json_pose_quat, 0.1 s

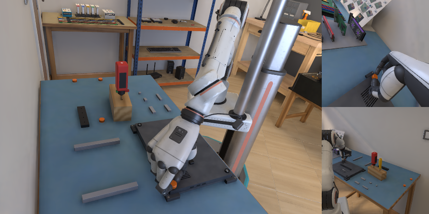R 245 712 827, 0 1 -100, 50 86 0, 6, tips 25 48 154, 25 86 157, 9 63 92, -14 60 82, -31 58 75. Base. Camera 294 1148 1345, 3 -85 -52, -99 -11 13
{"arm": {"position": [0.245, 0.712, 0.827], "rotation": [0.002, -0.261, -0.965, -0.003], "gripper": 0.006, "thumb": [0.025, 0.048, 0.154], "index": [0.025, 0.086, 0.157], "middle": [0.009, 0.063, 0.092], "ring": [-0.014, 0.060, 0.082], "little": [-0.031, 0.058, 0.075]}, "base": [0.000, 0.000, 0.000]}

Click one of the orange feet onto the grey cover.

{"arm": {"rotation": [0.002, -0.261, -0.965, -0.002], "gripper": 0.007, "thumb": [0.025, 0.046, 0.154], "index": [0.025, 0.087, 0.157], "ring": [-0.015, 0.059, 0.082], "little": [-0.030, 0.058, 0.075]}}
